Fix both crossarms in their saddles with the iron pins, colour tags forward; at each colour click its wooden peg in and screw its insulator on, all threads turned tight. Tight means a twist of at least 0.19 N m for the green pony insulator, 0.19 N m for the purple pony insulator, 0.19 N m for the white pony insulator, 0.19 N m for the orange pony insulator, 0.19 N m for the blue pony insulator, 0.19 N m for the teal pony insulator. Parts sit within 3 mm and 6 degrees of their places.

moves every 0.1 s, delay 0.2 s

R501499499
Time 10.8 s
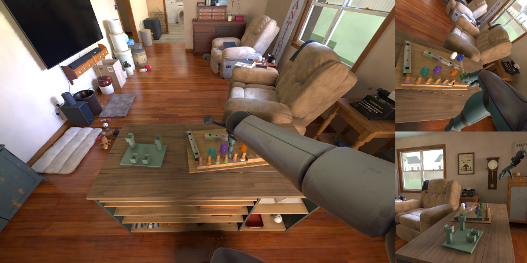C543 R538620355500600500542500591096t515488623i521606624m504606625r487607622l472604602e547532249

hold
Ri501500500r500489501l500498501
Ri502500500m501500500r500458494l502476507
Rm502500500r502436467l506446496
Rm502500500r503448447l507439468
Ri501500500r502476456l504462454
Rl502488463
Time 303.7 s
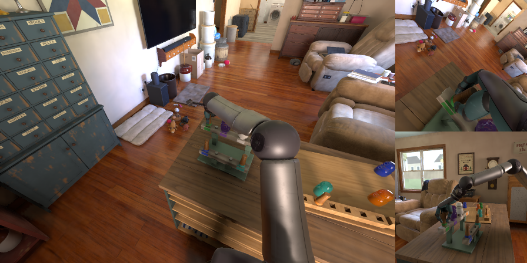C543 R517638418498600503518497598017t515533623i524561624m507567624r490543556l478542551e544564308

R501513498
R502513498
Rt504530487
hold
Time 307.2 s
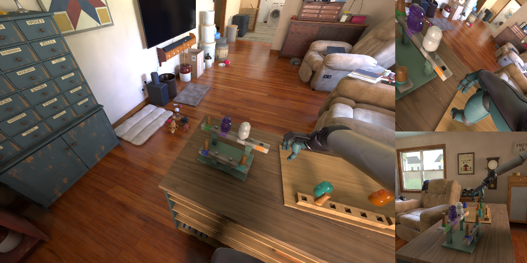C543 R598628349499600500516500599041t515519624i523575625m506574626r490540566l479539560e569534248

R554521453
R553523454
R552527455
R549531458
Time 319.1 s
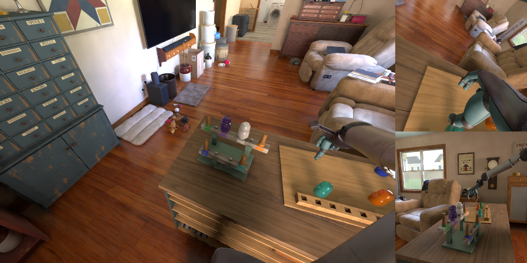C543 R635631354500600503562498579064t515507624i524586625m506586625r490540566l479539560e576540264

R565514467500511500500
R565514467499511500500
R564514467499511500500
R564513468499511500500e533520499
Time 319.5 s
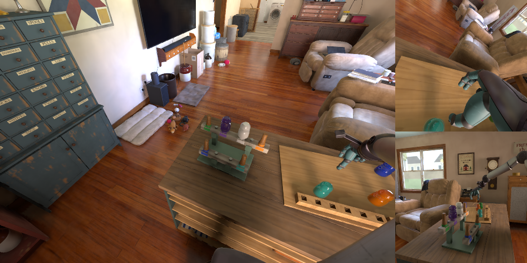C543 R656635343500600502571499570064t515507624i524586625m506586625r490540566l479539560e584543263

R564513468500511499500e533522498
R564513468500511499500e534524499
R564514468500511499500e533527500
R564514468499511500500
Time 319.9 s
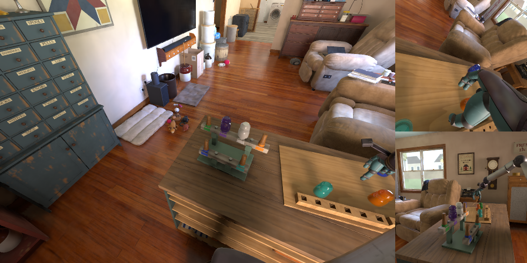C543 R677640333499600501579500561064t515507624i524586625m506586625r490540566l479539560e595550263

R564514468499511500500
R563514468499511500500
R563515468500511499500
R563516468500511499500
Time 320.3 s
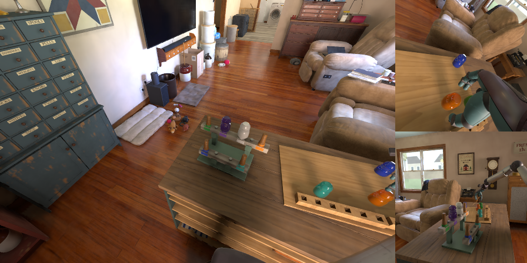C543 R699645322499600501586500551064t515507624i524586625m506586625r490540566l479539560e606559263

R557517471500510499500
R547518476500509499500
R533514483500506499500
R517508491
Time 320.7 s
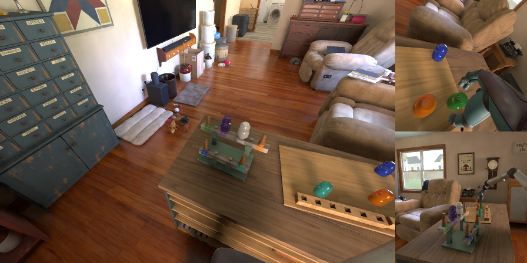C543 R719650312499600500592500540064t515507624i524586625m506586625r490540566l479539560e617573263

hold
hold
hold
hold
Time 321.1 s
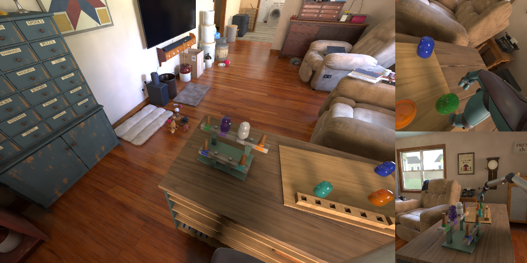C543 R728654307500600500594500535064t515507624i524586625m506586625r490540566l479539560e622582263

hold
hold
R497499500
hold
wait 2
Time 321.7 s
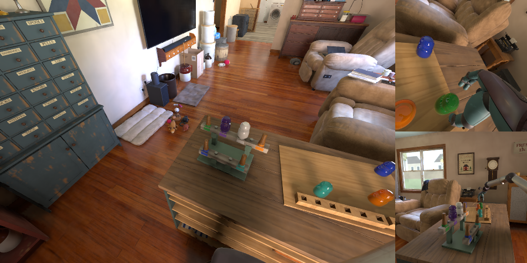C543 R728654307500600500594500535064t515507624i524586625m506586625r490540566l479539560e622582263

R499498500
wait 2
R499508499
R499518499t500502500i500499500
R499526499t500507500i500496500m500497500r500500499l500501499
R500527499t500501500i500499500m501500500r500501500l500501500
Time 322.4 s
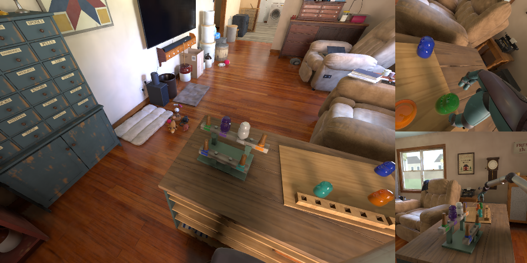C543 R728654307500600500594500535064t515507624i524586625m506586625r490540566l479539560e622582264

R499522499t500506500i500496500m500497500r500500499l500500499
R499517499t500498500i500500501m500499500r500500501l501500501
R498510499
R499505500i500501500
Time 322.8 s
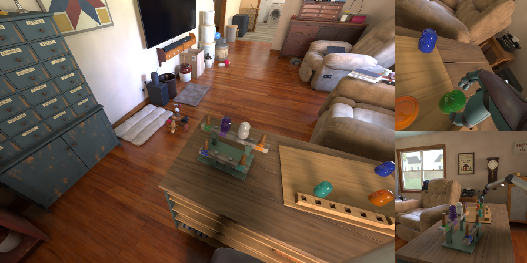C543 R728663307500600500594500535058t515511624i524584625m506585625r490540566l478539559e624586264

hold
Rt500506500i500496499m500494500
Rt500513500i500488500m500488500
Ri500488500m500488500
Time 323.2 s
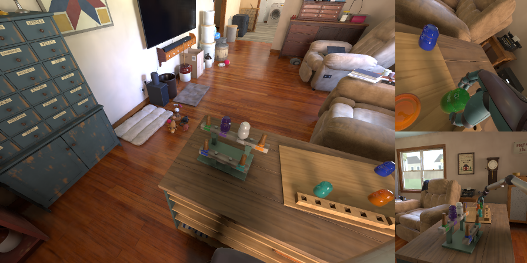C543 R728666307500600500594500535059t515510624i524583625m506584625r490540566l479539560e624587264

Rt500504500i500498500m500498500r500500499l500500499
Rt502519496i499493498m500493497r500500498l500500498
Rt503536488i498485496m500485494r500500497l500500497
Rt504543484i498480495m499480493r500500497
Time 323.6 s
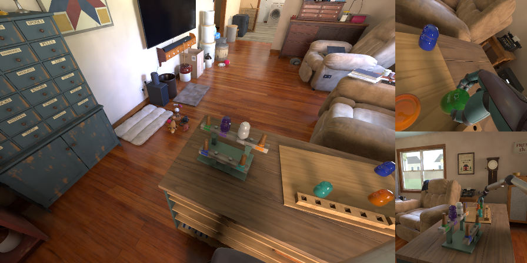C543 R728666307500600500594500535044t515517625i524576625m506576626r490540566l479539560e624587264

Rt504540485r500500497l501500497
Rt505542483i498476494m499477492r500500497
Rt504541484r500500497l501501498
Rt504538486i497478495m501479493r500500497l500500498
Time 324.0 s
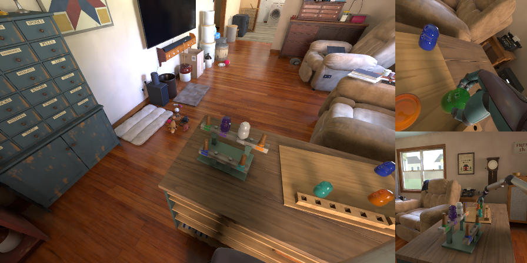C543 R728666307500600500594500535040t515521624i524576625m505575625r490540562l479539556e624587264

Rt503536488i497481496m501481494l500500498
Rt503533490i497483497m501483495r500501497l500500498
R498490499t502528492i498485497m500485496l500501498
R498476499t502526493i498485497m500486496
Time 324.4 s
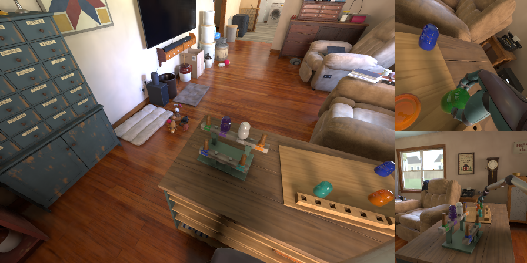C543 R728666307500600500594500535040t515520624i524575625m506575625r490540559l479540554e624587264

R499458499t502525493i498486497r499501499l500501499
R499443499t502524494m500487496l500501499
R499439500t502525493r499501499
R499443500t502528492i499485497m500485495r500501499l500501499
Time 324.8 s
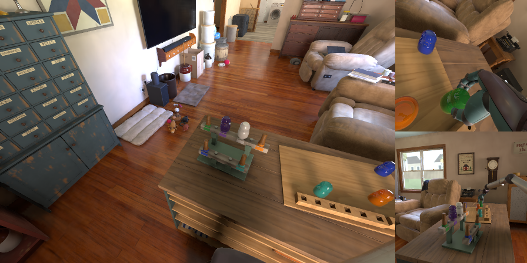C543 R727658307500600500594500535041t515520624i524576625m506575625r490541557l479541552e623584264

R498458500t502530491i498484496
R498476499t503531490i498483496m500483494r500502499
hold
Rt503532490
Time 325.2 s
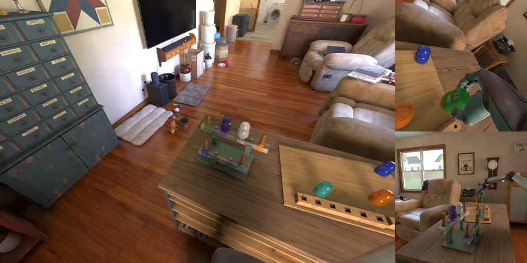C543 R728642307500600500594500535041t515520624i524575625m506575625r490542556l478542551e621579263

R499497500
Ri498483496
Rm500484495
B500501500
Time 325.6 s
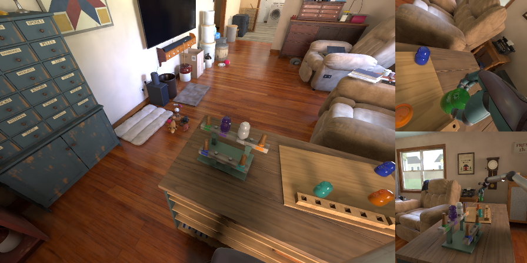C543 R728640307500600500594500535041t515520624i524575625m506575625r490543556l478542551e620578263

Rt503531491 B500507500
B500519500
B500533501
B500546501
B500555501
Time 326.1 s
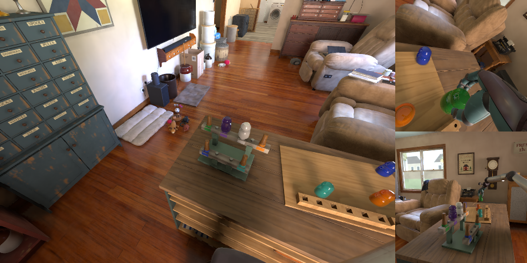C543 R727641308500600500594500535041t515520624i524575625m506575625r490543556l478542551e619578264

R498499499t503530491i498484496m500485495 B500561501
B500564501
B500563501
B499558501
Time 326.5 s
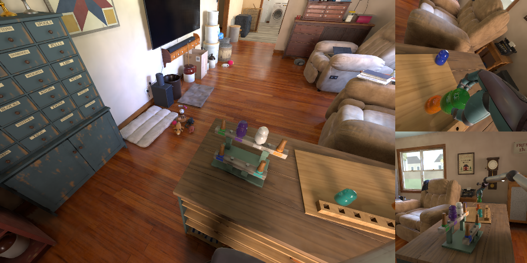C543 R727640308500600500594500535041t515520624i524575625m506575625r490543556l478542551e620578263

B499551501
B500541501
B500528501
B500514501
